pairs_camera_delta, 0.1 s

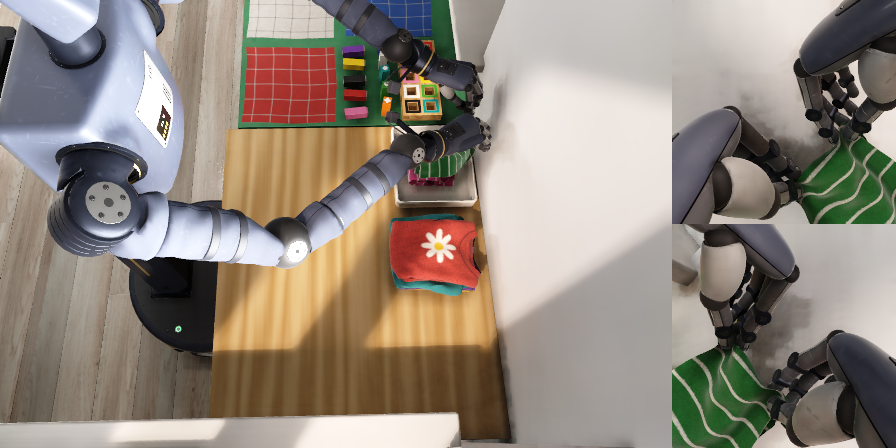R 309 -191 1208, 52 17 84, 70 -65 -30, 0, tips 19 46 121, 25 59 126, 4 56 125, -13 50 122, -27 52 109. L 309 -267 1234, 51 53 68, -77 -9 64, 0, tips 15 -38 125, 22 -51 126, 3 -48 126, -13 -46 122, -28 -49 109. Base. Camera 1985, 1 -37 -93

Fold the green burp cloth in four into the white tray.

R: position x=+1 y=+4 z=+9 rotation rx=+0.1 ry=+0.0 rz=-0.1 thumb thumb_x=+0 thumb_y=+22 thumb_z=-12 index index_x=-5 index_y=-20 index_z=-8 middle middle_x=+0 middle_y=-8 middle_z=-3 ring ring_x=+0 ring_y=+0 ring_z=+0 little little_x=+0 little_y=+0 little_z=+0 | L: position x=+2 y=+5 z=+9 rotation rx=+0.0 ry=+0.1 rz=-0.1 thumb thumb_x=+3 thumb_y=-36 thumb_z=-18 index index_x=-3 index_y=+20 index_z=-9 middle middle_x=+2 middle_y=+9 middle_z=-5 ring ring_x=+0 ring_y=+0 ring_z=+0 little little_x=+0 little_y=+0 little_z=+0 | base forward=+0 left=+0 turn_left=+0.0
